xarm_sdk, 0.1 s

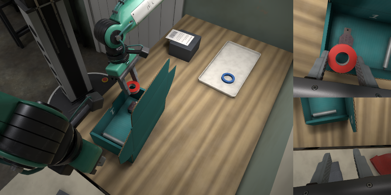R 704 -250 1036, -8 25 -97, 94 35 1, 41. L 529 5 918, 26 9 -96, 34 -94 0, 50. Base. Camera 923 -278 1502, -44 40 -81, 68 74 -1
right.set_servo_cartesian([703.7, -250.1, 1035.8, 179.4, -15.0, 110.4])
right.set_gripper_position(317)
left.set_servo_cartesian([529.5, 4.8, 918.2, 179.9, -15.8, 19.6])
left.set_gripper_position(385)
base.move(0.0, 0.0, 0.0)

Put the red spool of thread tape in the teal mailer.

right.set_servo_cartesian([703.7, -250.1, 1035.7, 179.4, -14.9, 110.4])
left.set_servo_cartesian([540.4, -46.8, 910.3, 179.5, -15.8, 19.6])
left.set_gripper_position(351)
base.move(-0.1, 0.0, 0.0)
